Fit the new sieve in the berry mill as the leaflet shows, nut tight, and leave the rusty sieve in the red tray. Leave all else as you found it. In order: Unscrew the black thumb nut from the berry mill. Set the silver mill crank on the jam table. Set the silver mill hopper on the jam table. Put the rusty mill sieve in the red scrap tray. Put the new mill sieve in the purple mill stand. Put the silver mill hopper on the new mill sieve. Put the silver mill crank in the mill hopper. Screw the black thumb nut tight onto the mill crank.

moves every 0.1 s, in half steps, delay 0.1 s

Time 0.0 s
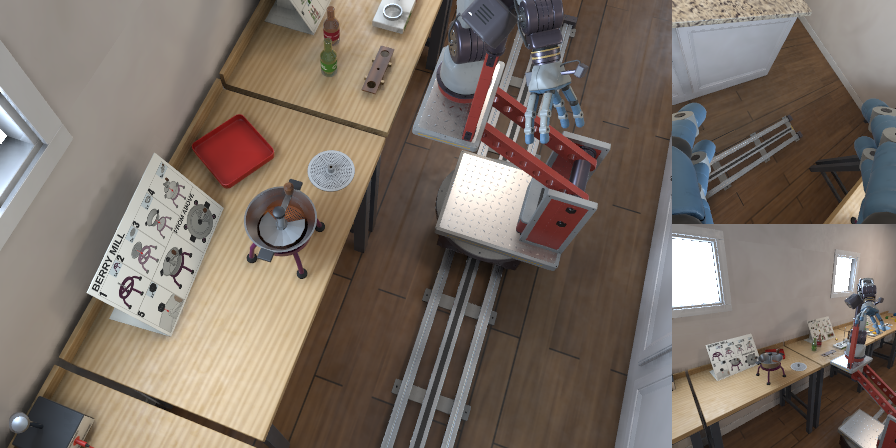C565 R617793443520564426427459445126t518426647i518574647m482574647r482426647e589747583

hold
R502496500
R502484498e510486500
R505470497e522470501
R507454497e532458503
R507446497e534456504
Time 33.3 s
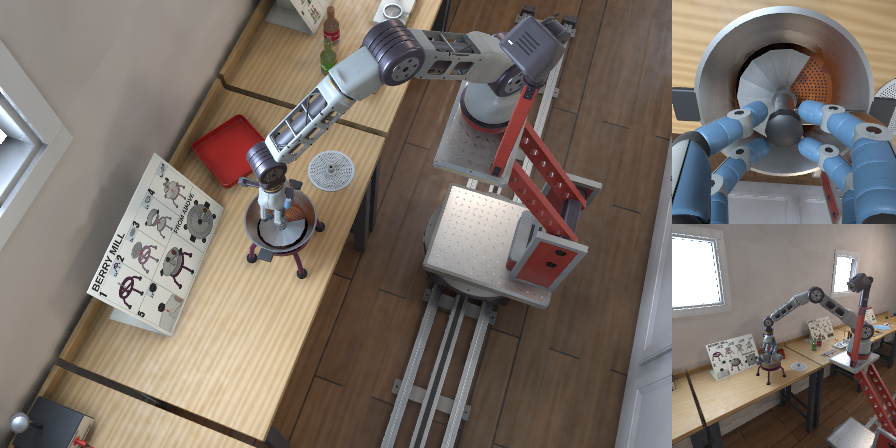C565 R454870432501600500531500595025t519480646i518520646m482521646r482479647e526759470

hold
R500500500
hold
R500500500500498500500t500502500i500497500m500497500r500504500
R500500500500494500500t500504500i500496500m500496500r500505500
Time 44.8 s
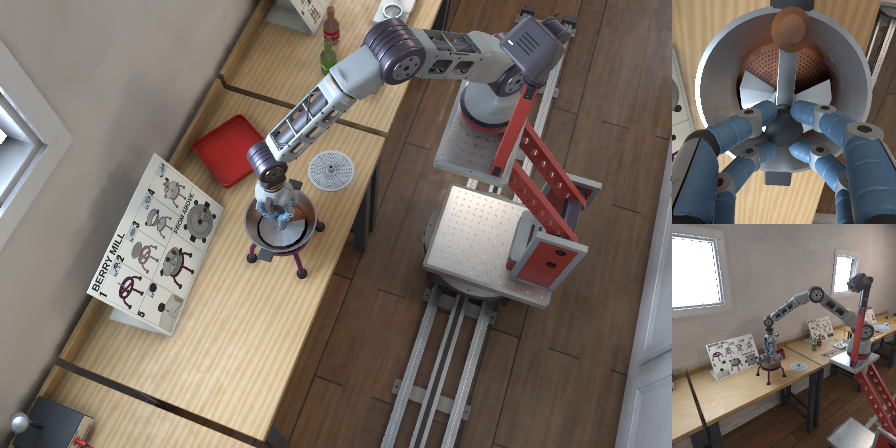C565 R454869432500600500599500488011t519487646i518514646m482512645r482488646e526758471

R500500500500430500500
R500500502500470500500
hold
hold
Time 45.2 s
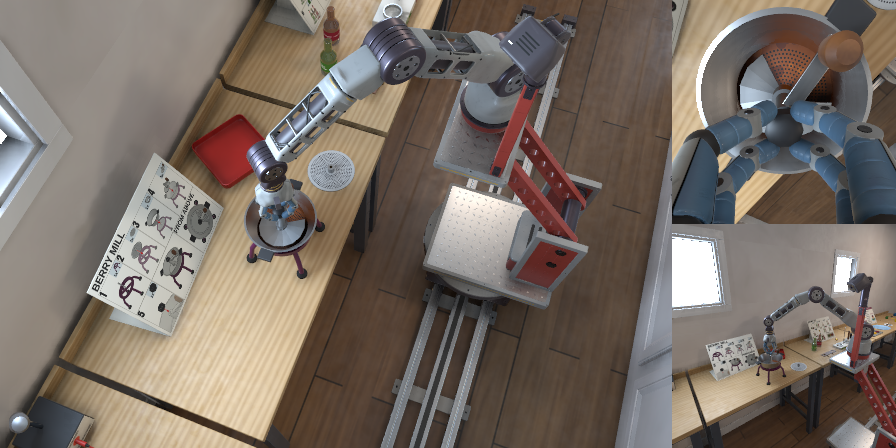C565 R454869432500600500596500529011t519487646i518514646m482512645r482488646e526758471

R500500500
R500494500
R500484500
R500472500500504500500
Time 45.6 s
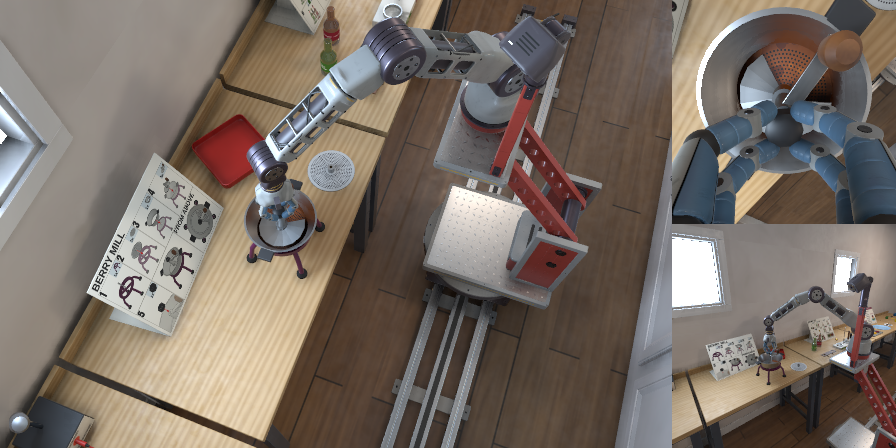C565 R454869432500600501596500529011t519487646i518514646m482512645r482488646e526758471

R500462502500512500500
R501450513500522500500
R504440530500534500500
R507446553500546500500
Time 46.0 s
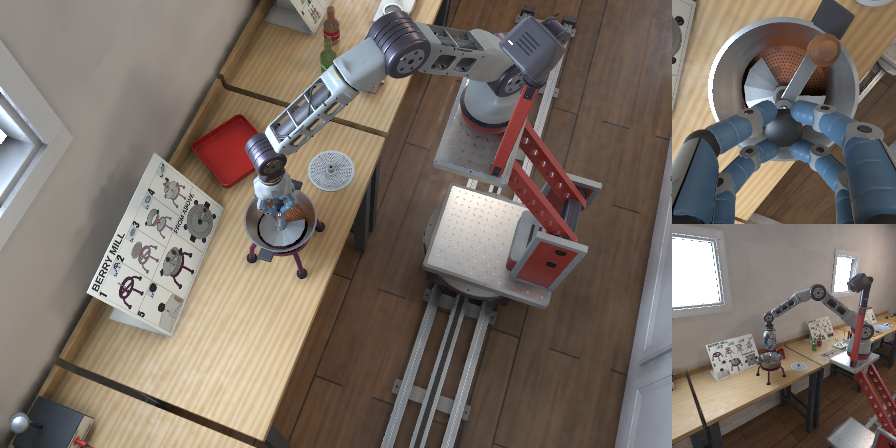C565 R455861434500600501598500519011t519487646i518514646m482512645r482488646e528754472

R507470577500554500500
R509500596498560500500
R511524605498564500500
R511538605500566498500
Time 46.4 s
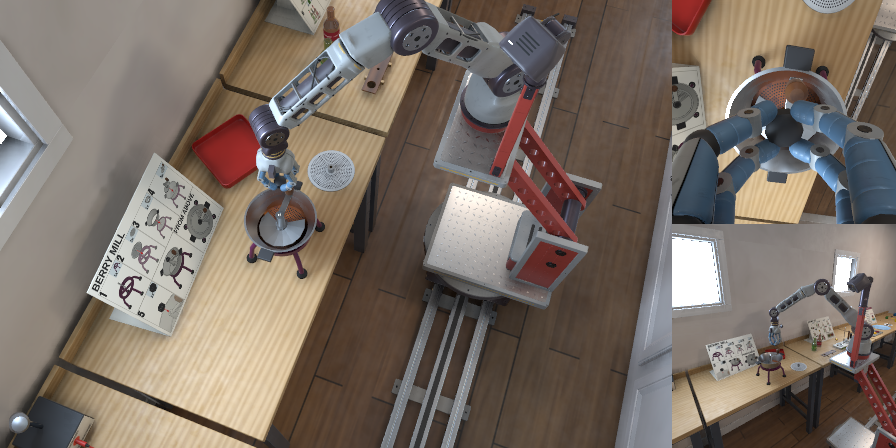C565 R457856450500600500598500481011t519487646i518514646m482512645r482488646e532746480

R510548603500568498500
R510552601500568500500
R510554601500568500500
R510554601502568500500
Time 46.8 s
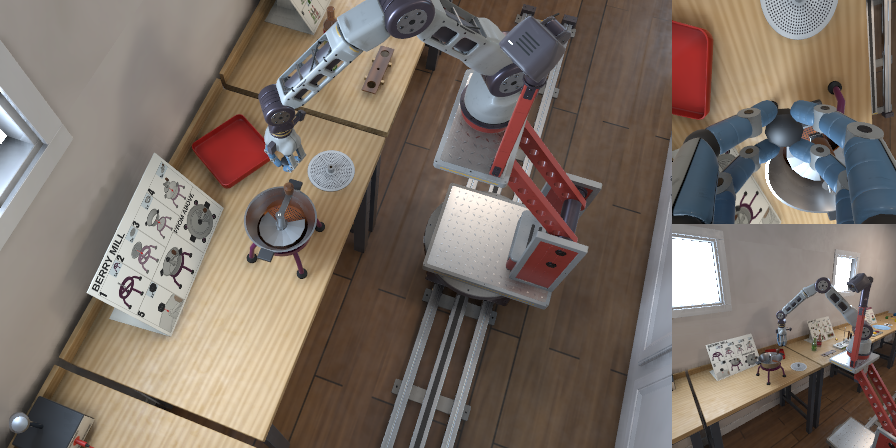C565 R459866470500600499579500438011t519487646i518514646m482512645r482488646e531744490

R510554601500568500500
R511554599500568500500
R510554601500568500500
R511558599500568500500
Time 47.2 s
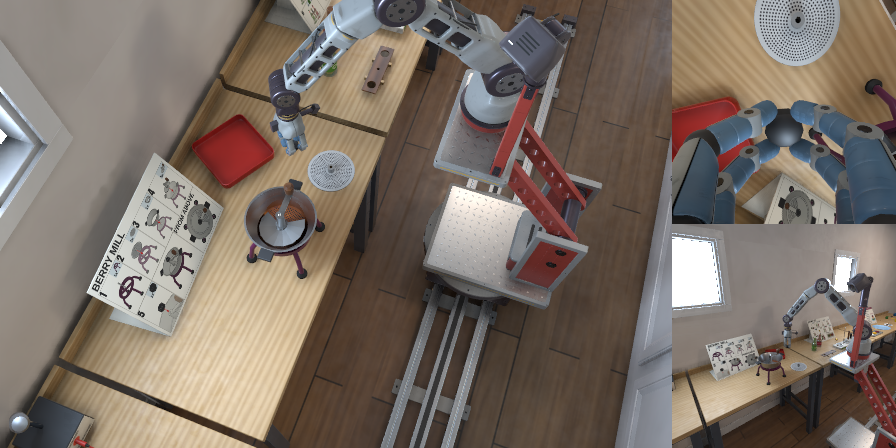C565 R462876490500600499541499409011t519487646i518514646m482512645r482488646e528745499

R511562597500570500500
R509568590500570498500
R508574584500568498500
R508584576500564500500
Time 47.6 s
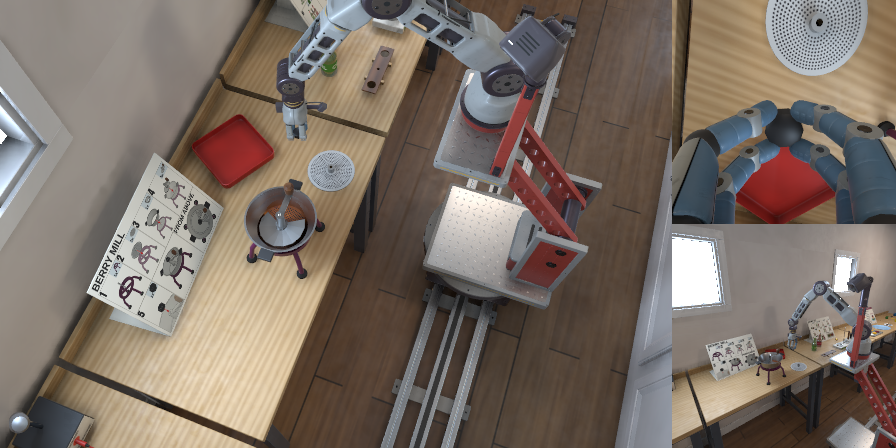C565 R464889509501600499494499400011t519487646i518514646m482512645r482488646e522750509

R508592565502562500500
R506594548502556500500
R502588529500548500500
R501572515500534502500
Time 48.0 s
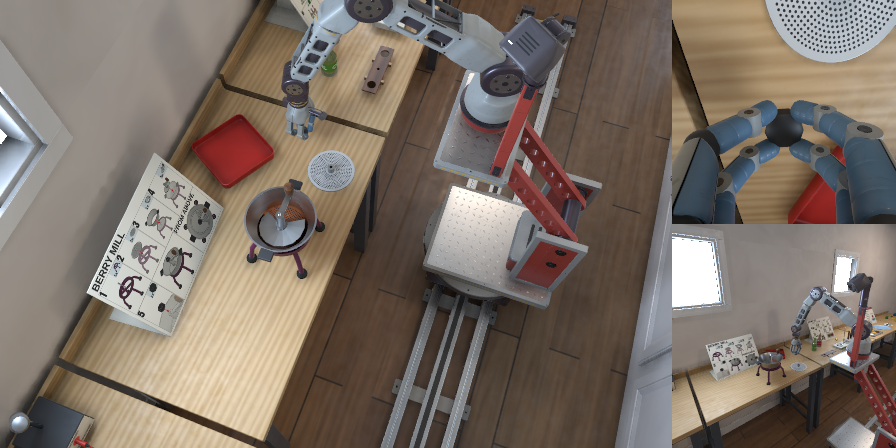C565 R466907521501600500455500411011t519487646i518514646m482512645r482488646e514761517

R501552506500520502500
R502530500
R500512500500502500500
hold
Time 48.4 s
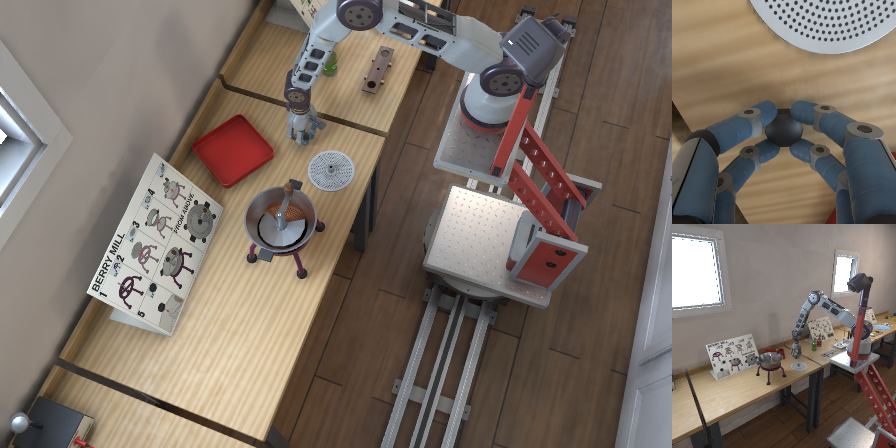C565 R466917522500600499443499418011t519487646i518514646m482512645r482488646e509769519

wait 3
R498504500
R496506501
R498510502
R498508502
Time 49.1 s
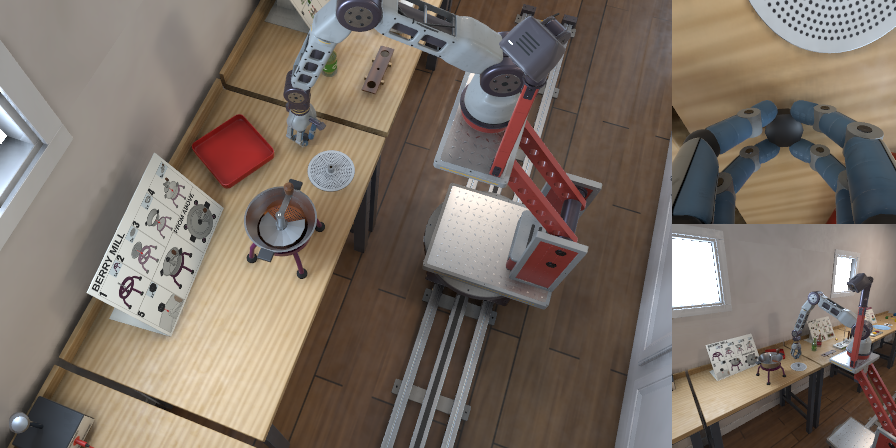C565 R466918522500600499443500418011t519487646i518514646m482512645r482488646e509770519

R500510500
R500508500
R500500500
hold
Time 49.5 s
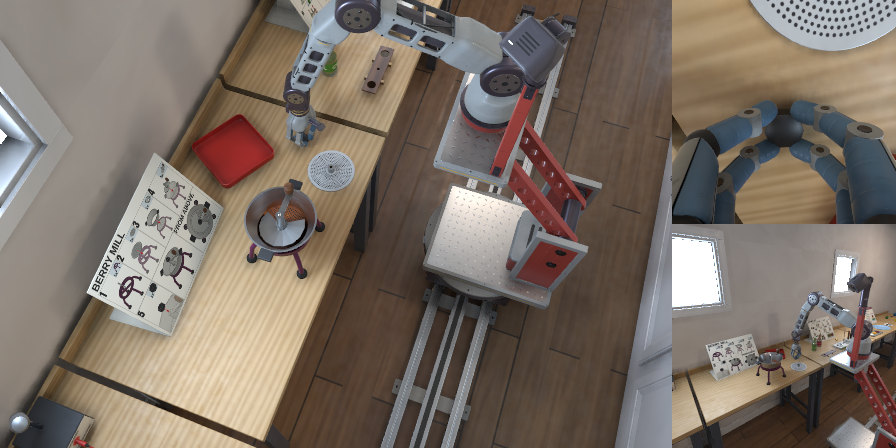C565 R465919522500600499443500418010t519487646i518514646m482512645r482488646e508771519

hold
hold
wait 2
R502500500
Rt499505497i500490496m500493497r500508496
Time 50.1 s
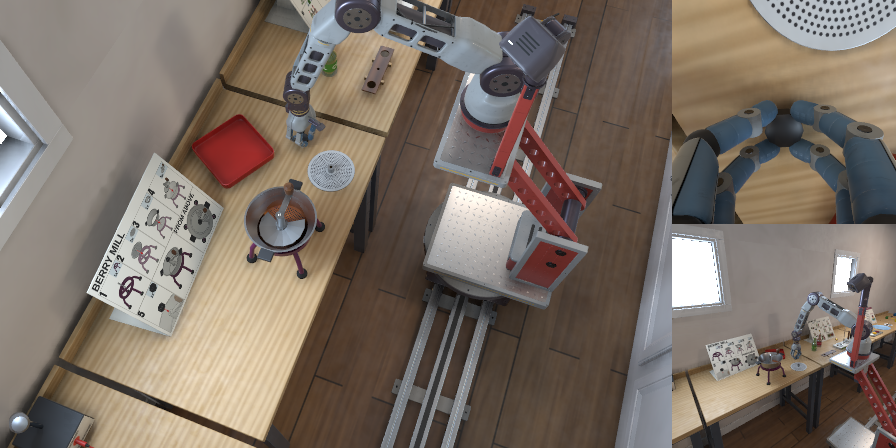C565 R465919522500600499443500418010t519487646i518514646m482512645r482488646e508771519

Rt499498499i500499499m500501500r500500499
Rt499493500i500506500m500508501r500492500
Rt500492501i500508500m500509501r500491501
Rt500493501i500509501m500509501r500491501
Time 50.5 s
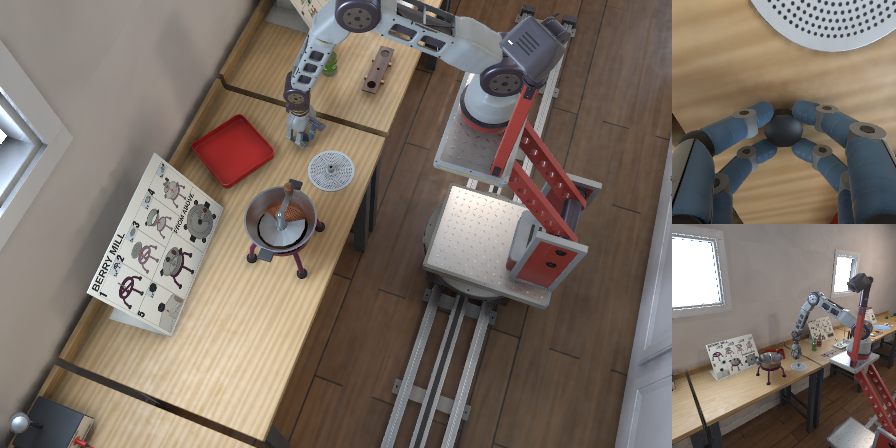C565 R466919522500600499443500418018t518483646i518516646m482516646r482484646e508771519

Ri500505501m500505501r500495501
Rt500499500i500502500m500501500r500498500
hold
Ri500499500
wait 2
R500486500t500497500i500503500m500503500r500497500
R500470500500502500500t500494500i500507500m500507500r500494500
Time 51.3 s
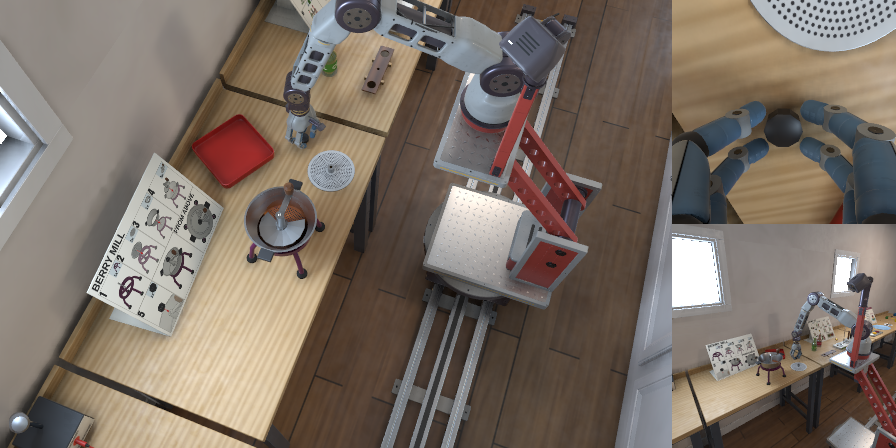C565 R466919522500600499443500418028t519478646i518522647m482522646r482478646e508771519

R500444498502510502500t500492500i500508500m500508500r500492500
R502426492501522506500t500495500
R500408480499532512500
R498404465496540518500r500499500
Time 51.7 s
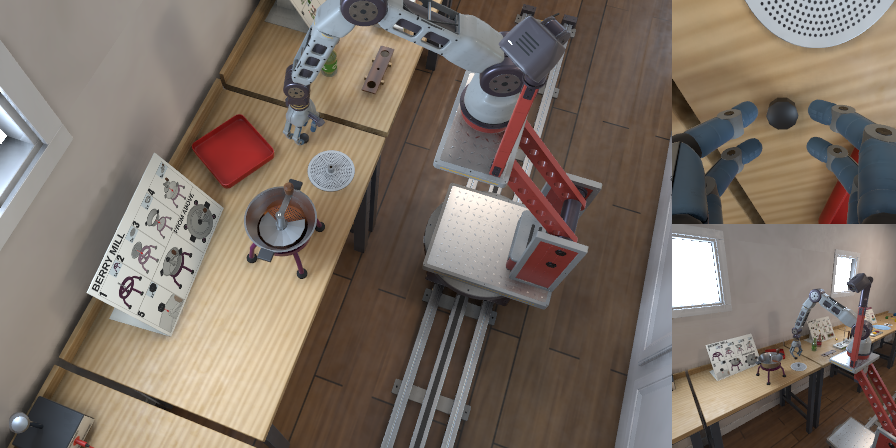C565 R466909522498600500438499422043t519470646i518529647m482529646r482471646e513763518

R498406446495540521500
R497412432493538523500
R498422420491534523500
R495430413487532520500
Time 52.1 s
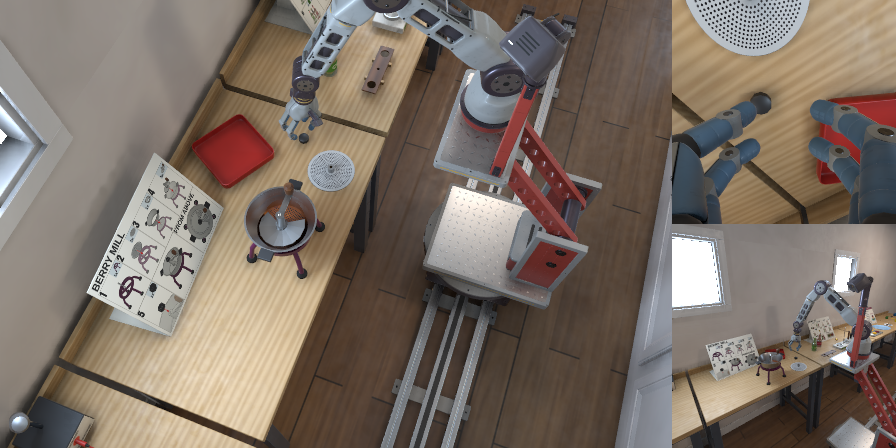C565 R464890512484599500420487441044t519470646i518530647m482530646r482470646e524747512

R494438406486532517500
R493444404485532513500
R493448402484530507500
R492450400484530500500
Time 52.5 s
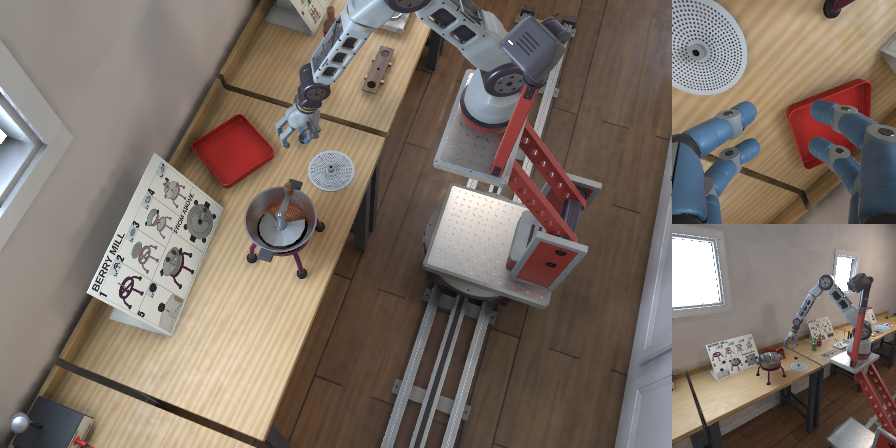C565 R463877494472596497412473462044t519470646i518530647m482530646r482470646e534739503

R490450399485530495500
R490450399486532489500
R490448399489532483500
R490448399492532480500
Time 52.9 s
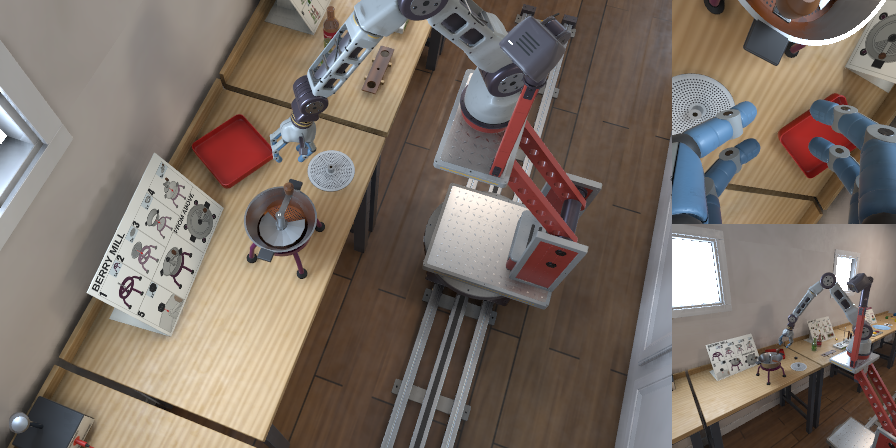C565 R460867474473596494405472484044t519470646i518530647m482530646r482470646e539736494

R488450397495532476500
R488456399499534475500
R488466399501534476500
R490484406503532478500
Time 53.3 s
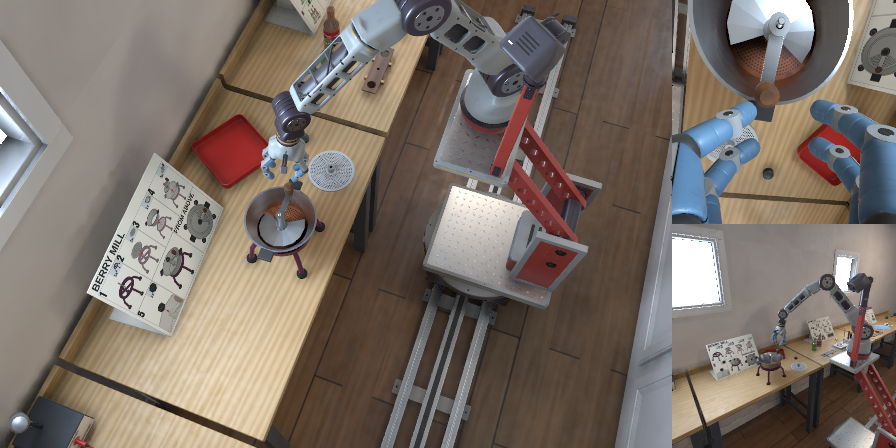C565 R458857454486599495401487508044t519470646i518530647m482530646r482470646e538739485

R490514424504530482500
R494538445505526487500
R496544470502522492500
R499536487501516496500
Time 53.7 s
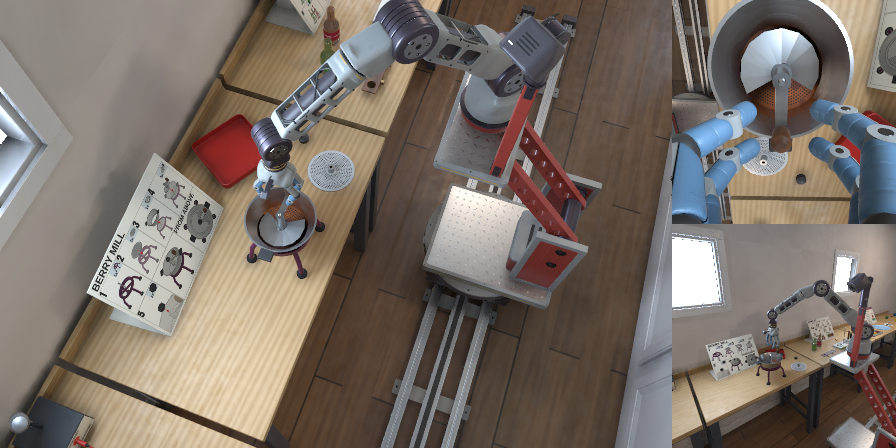C565 R456858438498600500404498528044t519470646i518530647m482530646r482470646e531749476

R498520498
hold
hold
hold
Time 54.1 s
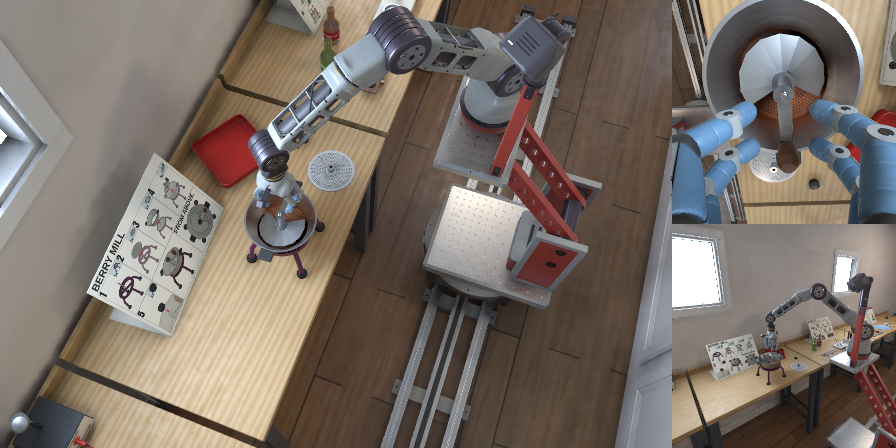C565 R456863436500600501406500535044t519470646i518530647m482530646r482470646e529753474

hold
R502510502t500503500i500496500m500497500r500503500
R500522502500498500500t500505500i500495500m500495500r500505500
R500538502500494500500
R500548502500492502500i500496499m500496499r500504499
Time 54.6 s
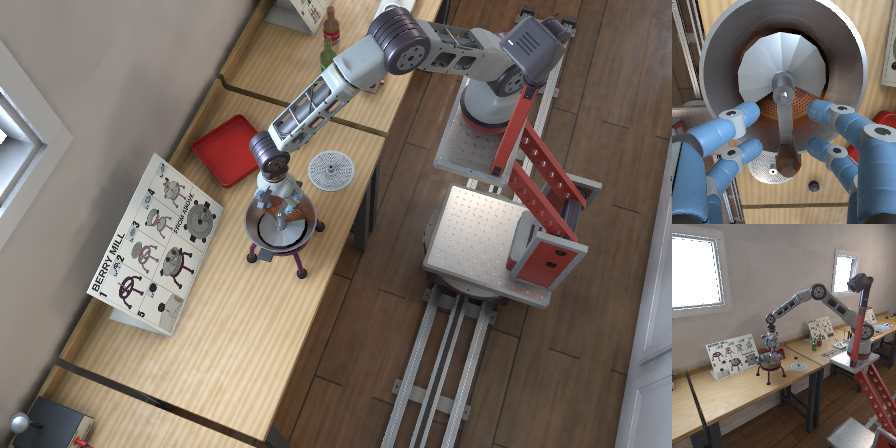C565 R456866437500600501406500534037t519474646i518527647m482527646r482473646e528753473

R500552502t500506499i500490498m500491498r500509498
R500548502t500501500i500499500m500499500r500501500
R500540500t500499500i500502501m500502501
R500528500500498500500
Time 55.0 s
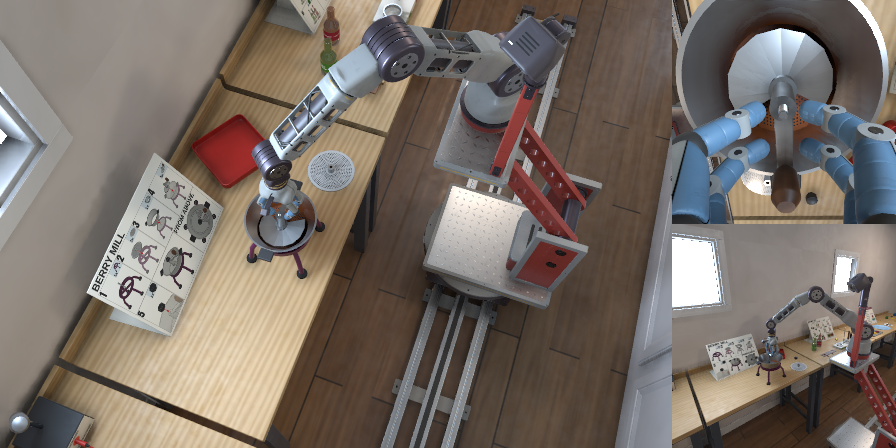C565 R456876437499600500405499531028t519477646i518521646m482522646r482478646e526758472

Rr500498501
hold
hold
R500500500
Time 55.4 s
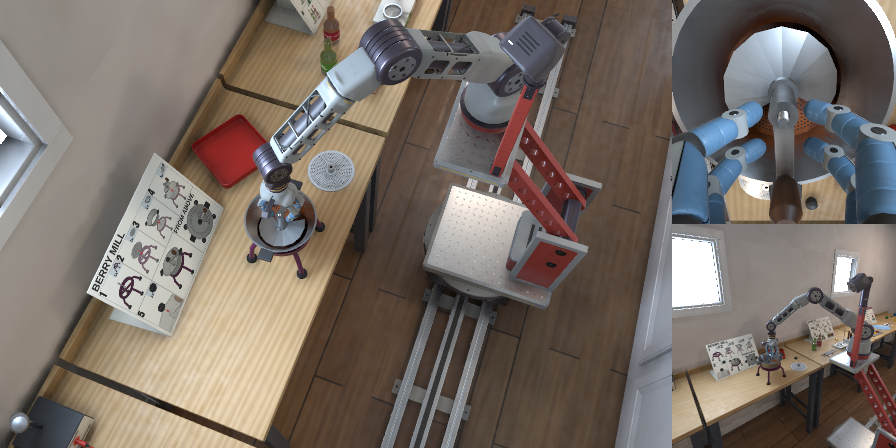C565 R456879437500600500405499531034t519475646i518525647m482525646r482475647e524759472

hold
Rt500503500i500496500m500497500r500504500
Rt500504500i500495500m500495500r500505500
Rt500504500i500495500r500505500
Rt500504500i500495500m500495500r500505500
Rt500504500i500495500m500495500r500505500
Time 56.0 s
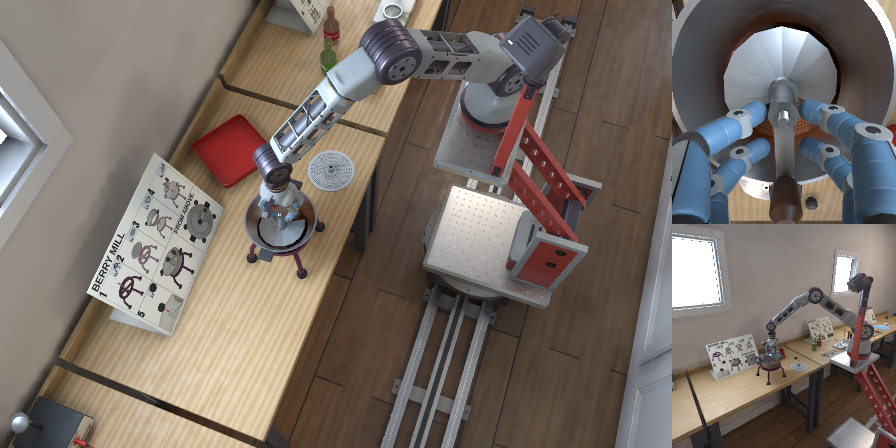C565 R456879437500600500405499531025t519479646i518520647m482521646r482480647e524759472

Rt500504500i500494500m500495500r500505500
Rt500499500i500499500m500495500r500505500
Ri500500499m500495500r500505500
Rt500501500i500497499m500499500r500501500
Rt500509497i500486495m500489495r500512495
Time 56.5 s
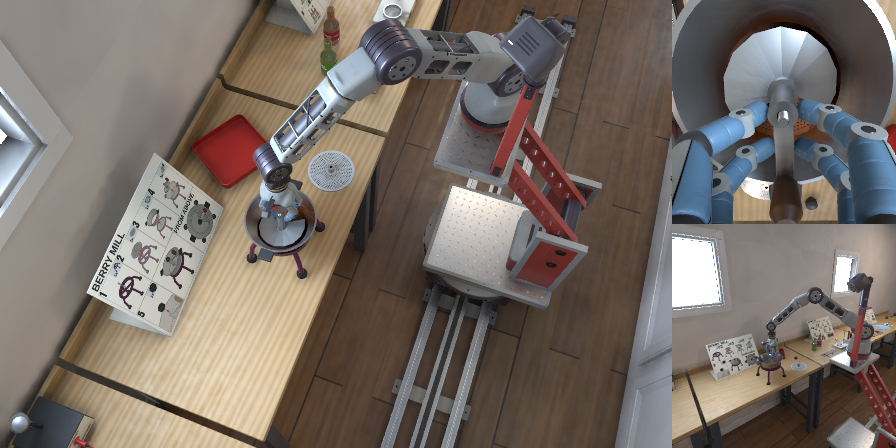C565 R456878437500600500405499531023t519480646i518519647m482516647r482484647e524759472

Rt500517494i500475490m500479490r500523489
Rt500521491i500468484m500472485r500530484
hold
Ri500470485r500528485
Rt500514494i500478490m500480491r500520491
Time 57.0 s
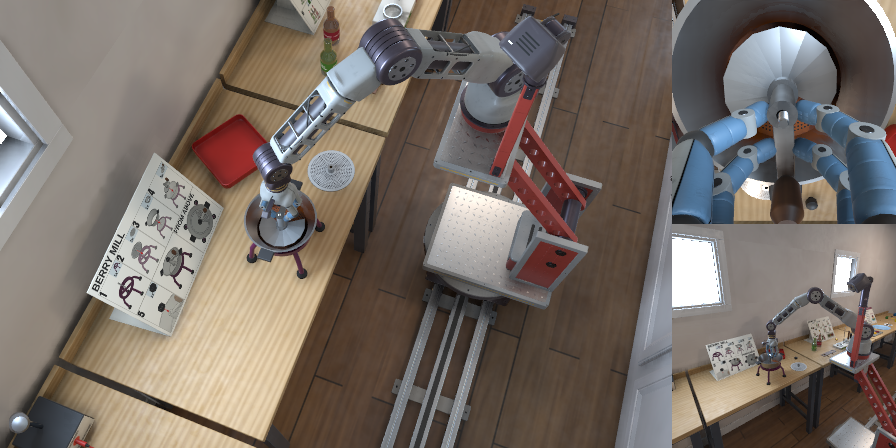C565 R456879437500600500405499531018t518482646i518516647m482514646r482486646e524759472

hold
Rm500481491
R500498500
R500486500
R500468500
R500446500t500515494i500477490m500479491
R500434500
R500428500
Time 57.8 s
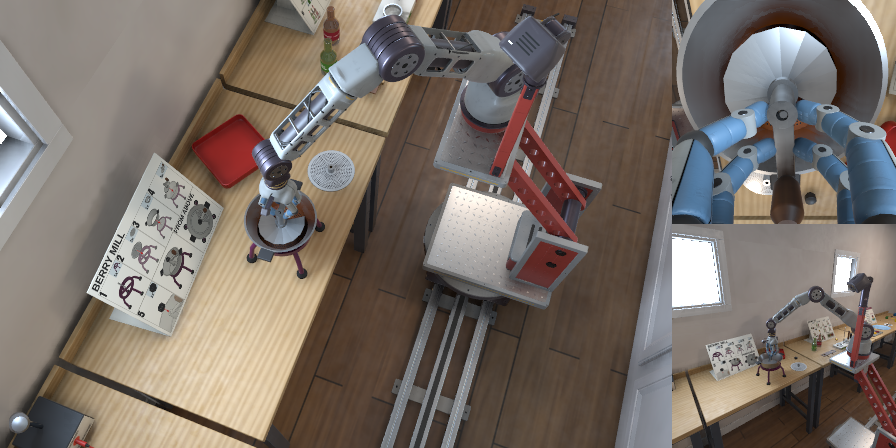C565 R456873437500600500405499531018t518482646i518516647m482514646r482486646e526757472

R502426500i500478490m500481491r500519491
R500424500t500517493i500475489m500478490r500522490
R499424504500502500500t500519492i500473487m500475488r500525488
R498430520500504500500t500520491i500470485m500473486r500527486
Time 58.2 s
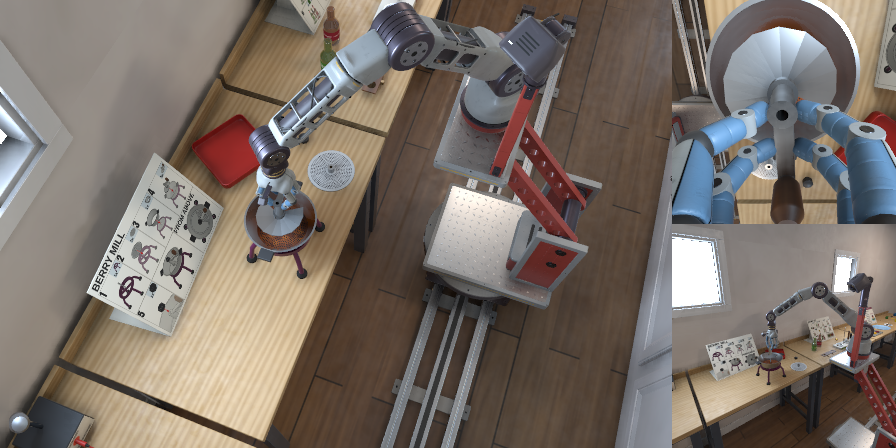C565 R456859437499600500405499531018t518482646i518516647m482514646r482486646e531750475

R495438540500506500500
R493458570500512498500
R488480592500516498500
R486502610500520500500
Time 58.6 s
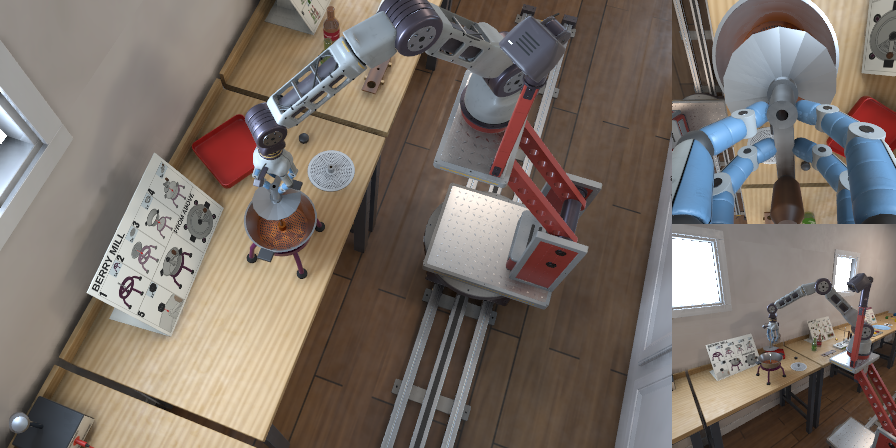C565 R455847444499600500406499535018t518482646i518516647m482514646r482486646e534744480

R485512613500520500500
R485520613500520500500
R485528611500520500500
R487544602500518500500
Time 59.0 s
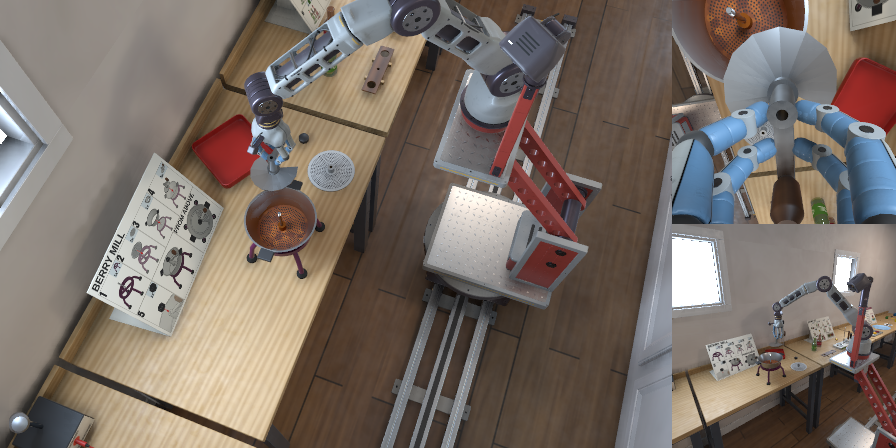C565 R453849467500600500412500547018t518482646i518516647m482514646r482486646e533741491

R490560592500516500500
R491582570500514500500
R494598546
R497610522502504500500
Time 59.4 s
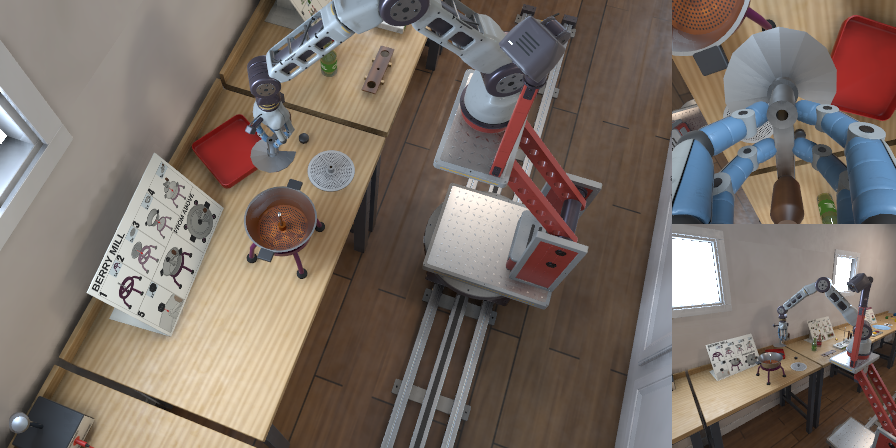C565 R451860485500600499418500557018t518482646i518516647m482514646r482486646e529744499

R498612508
R498612500
R500612500500500500500
R500602500
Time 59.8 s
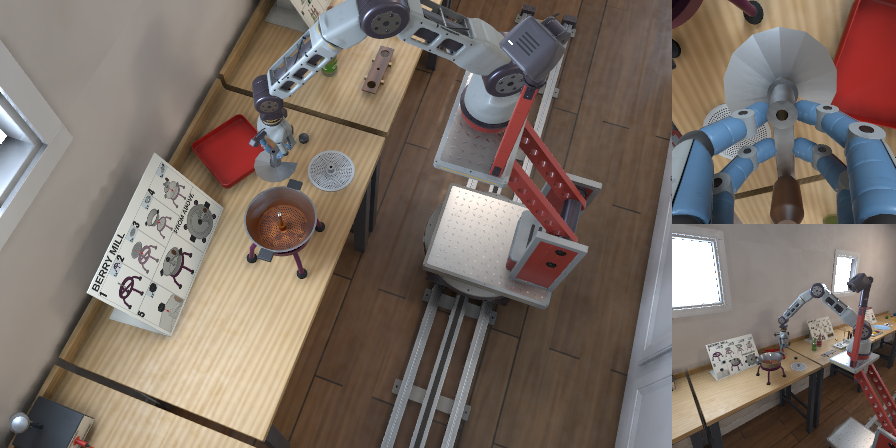C565 R450883488500600500419500559017t518482646i518516647m482514646r482486646e519755498

R500588500
R500562498
R500540500
R500518500
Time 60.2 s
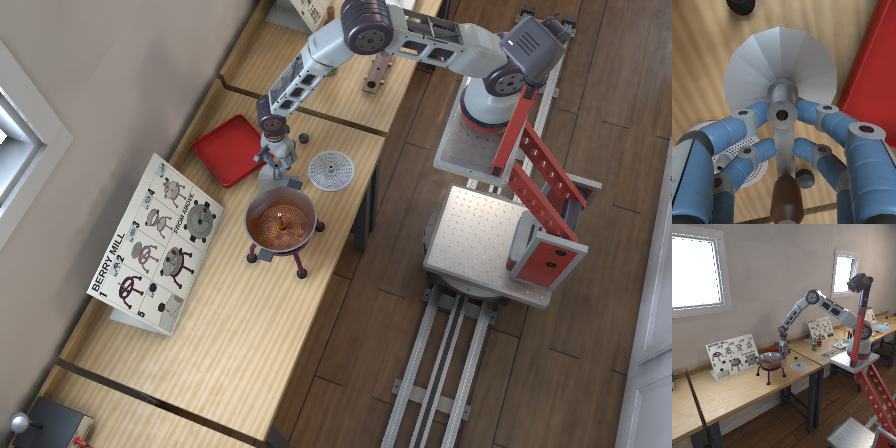C565 R451901488500600500419500559018t518482646i518516647m482514646r482486646e512766497

hold
Rt500521490i500470484m500474487
hold
hold
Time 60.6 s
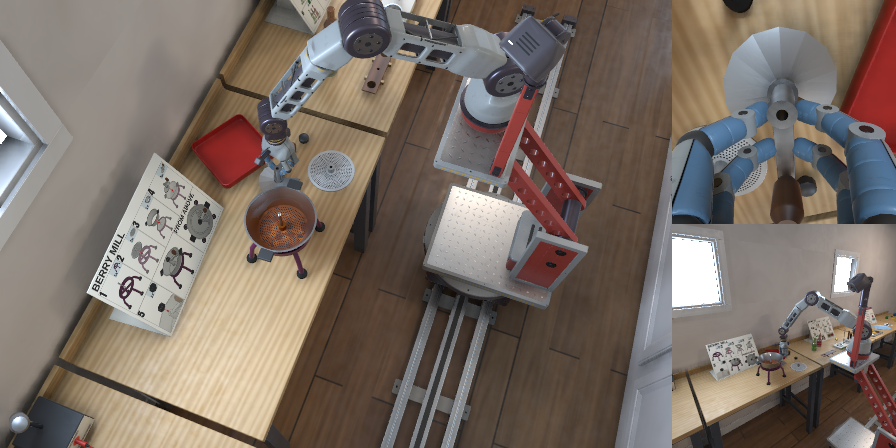C565 R451904488500600500419500559017t518483646i518516647m482514646r482486646e511768497

R498500500
R498504502502500498500
R498508502503500497500
R498508502
R498508502
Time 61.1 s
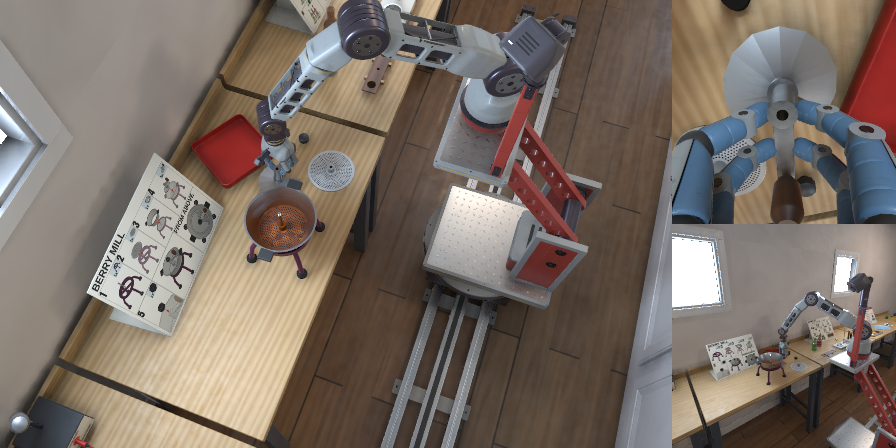C565 R450905488501600501419500559017t518483646i518516647m482514646r482486646e510769497

R500508502
R500508500
R500498500
hold
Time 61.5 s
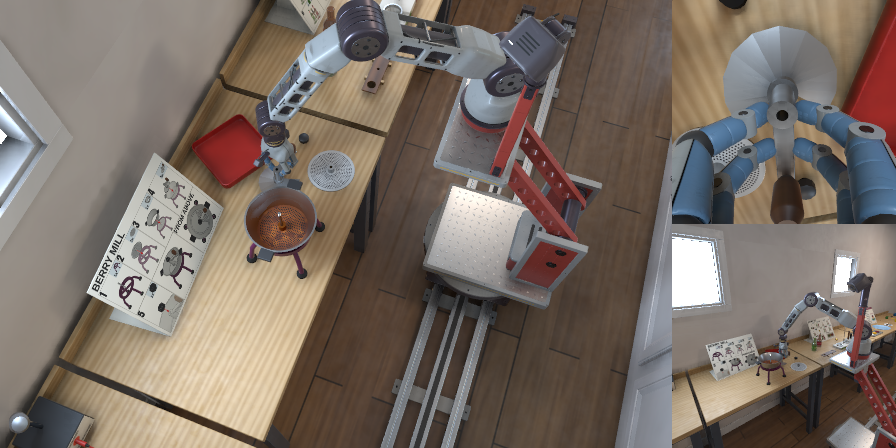C565 R450906488501600501419500559017t518483646i518516646m482514646r482486646e509770497

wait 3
Ri499470484m499474487r499526487
R500500500t501518492i499474487m499477490r499523490
Rt500508498i500488496m500490497r500510497
Rt500499500i500500501m500500501r500501500
Ri500501500m500501500r500500499
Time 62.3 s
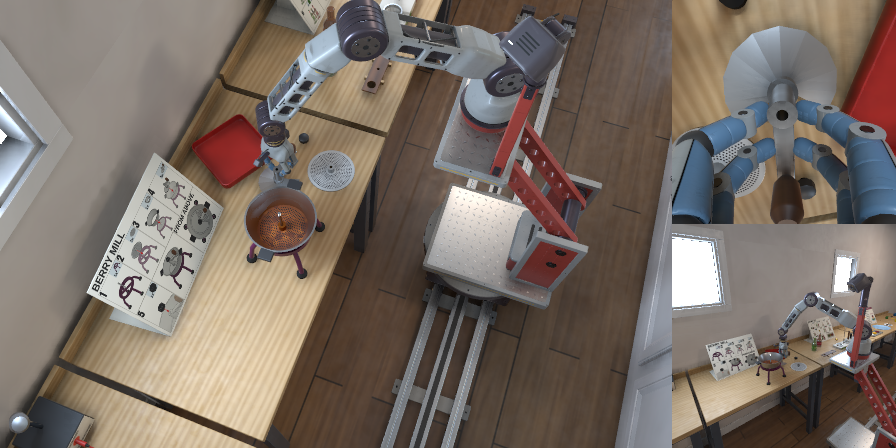C565 R450906488501600501419500559019t518482646i518516647m482515646r482485647e510770497

Rt500500499r500500499
Rt500500499i500500499m500500499r500500499
Rt500498500i500501500m500502500r500498500
Rt500494500i500507500m500508500r500493500
Rt500491500i500511499m500511500r500488500
Rt500494500i500508499m500509500r500491500
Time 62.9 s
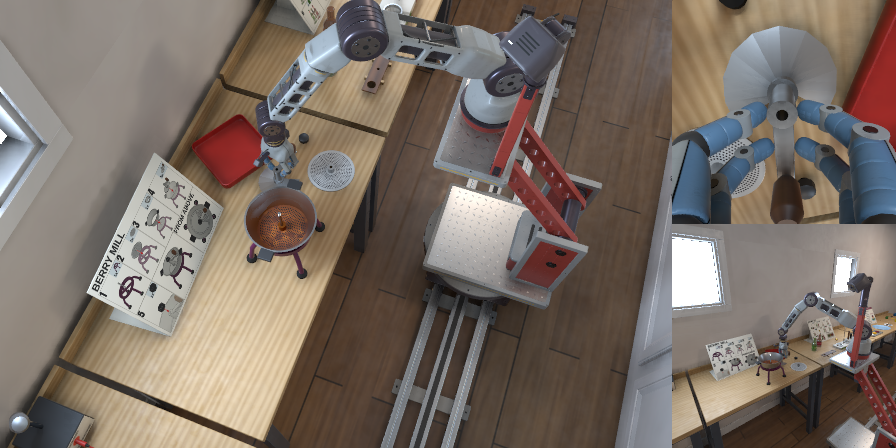C565 R450906488501600501419500559026t518478646i518520647m482519646r482482646e510770497

Rt500498500i500504500
hold
hold
hold
R500486500t500499500
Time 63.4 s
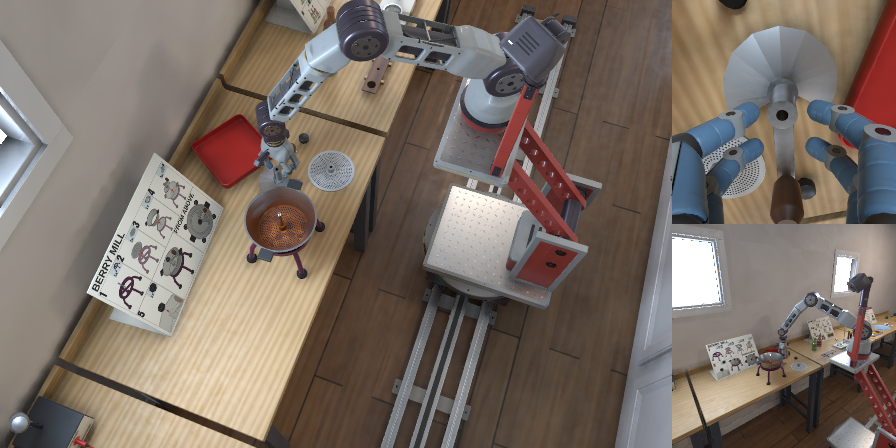C565 R450906488501600501419500559039t518472646i518528647m482527647r482473647e509770497

R500468500t500503500i500494499m500494499r500506499
R502442498499492506500t500500501i500499500m500499500r500501500
R505424495499484514500t500502500i500496499m500496499r500504499
R513406489497472524500t501500500i500502500m500502500r500498500
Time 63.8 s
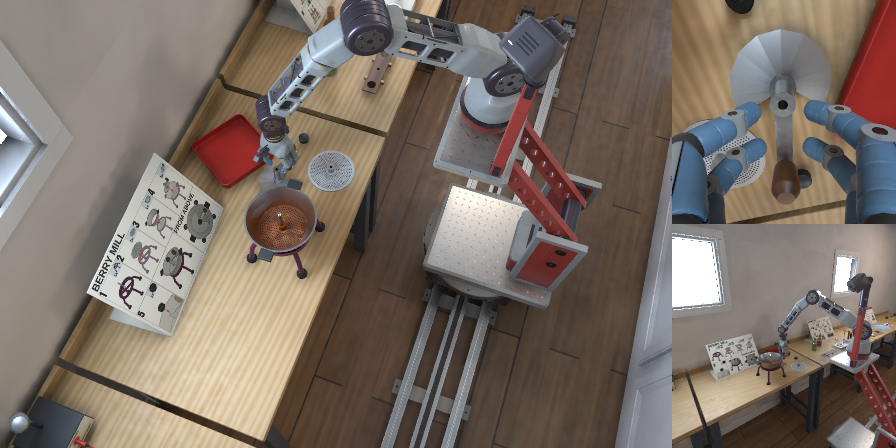C565 R450898488499600501417499556036t518473647i518525646m482525646r482476646e512766497

R519398478497462530500t501500500
R531402462498456534500m500502501
R541414446500454535500
R550434433501452533500t499500500
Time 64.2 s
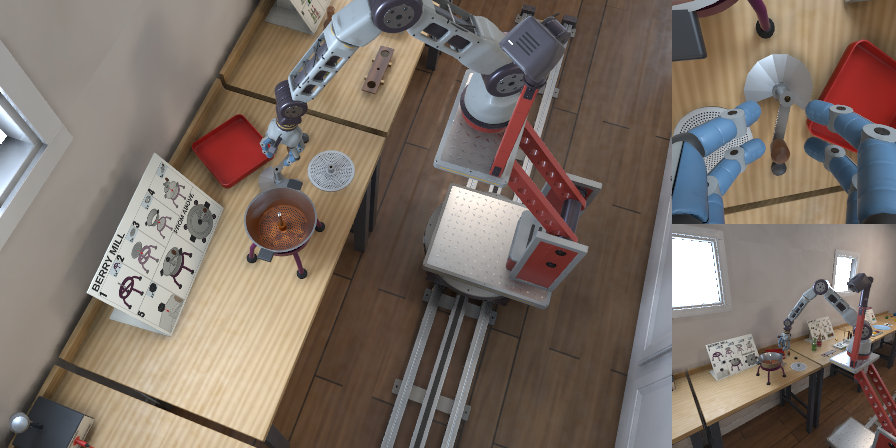C565 R454879482478597497408480533037t519473647i518526646m482526646r482474646e526747497

R556452424501450533500
R559474419501448533500
R560488415502450535500
R560502415502452535500
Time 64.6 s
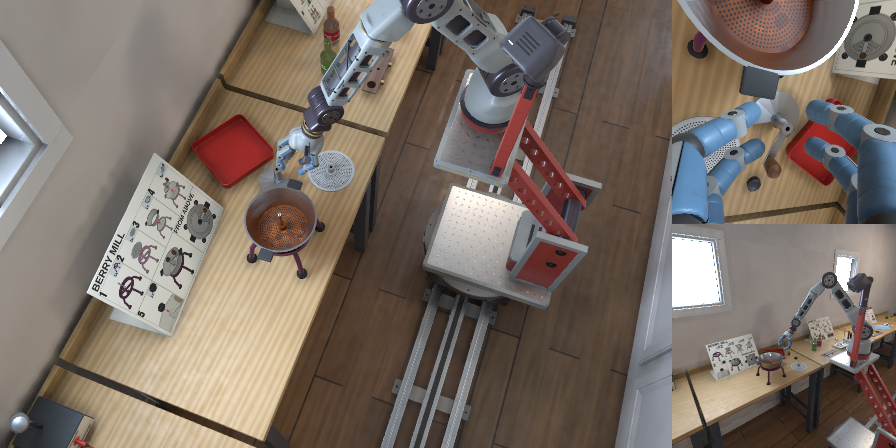C565 R464870467458590487409458500037t518473647i518526646m482526647r482474646e540735492

R562510417504454536500
R556514424503458531500
R547514437502464527500
R533512454501474521500
